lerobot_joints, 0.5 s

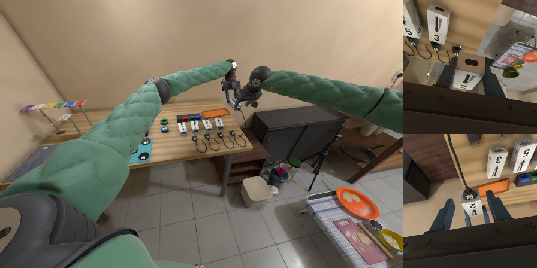R joints 94 24 -89 96 -106 68 -140, 865 92 190, 41 29 -86, -59 81 0, 58. L joints 89 24 -86 52 115 -104 -111, 967 162 154, -40 -30 -87, 59 -81 0, 44. Torso joints 578. Camera 146 34 547, 71 30 -64, 39 -92 0
{"right_j1.pos": 93.6, "right_j2.pos": 24.5, "right_j3.pos": -89.1, "right_j4.pos": 96.5, "right_j5.pos": -106.0, "right_j6.pos": 67.9, "right_j7.pos": -140.4, "right_grip.pos": 53, "left_j1.pos": 89.4, "left_j2.pos": 23.9, "left_j3.pos": -85.9, "left_j4.pos": 52.5, "left_j5.pos": 114.5, "left_j6.pos": -104.0, "left_j7.pos": -111.2, "left_grip.pos": 40, "t1.pos": 578.1}

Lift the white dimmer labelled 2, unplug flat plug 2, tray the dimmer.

{"right_j1.pos": 92.8, "right_j2.pos": 24.5, "right_j3.pos": -89.1, "right_j4.pos": 95.9, "right_j5.pos": -106.0, "right_j6.pos": 67.0, "right_j7.pos": -141.2, "right_grip.pos": 37, "left_j1.pos": 89.4, "left_j2.pos": 23.9, "left_j3.pos": -85.8, "left_j4.pos": 52.4, "left_j5.pos": 114.6, "left_j6.pos": -104.1, "left_j7.pos": -111.3, "left_grip.pos": 31, "t1.pos": 577.9}
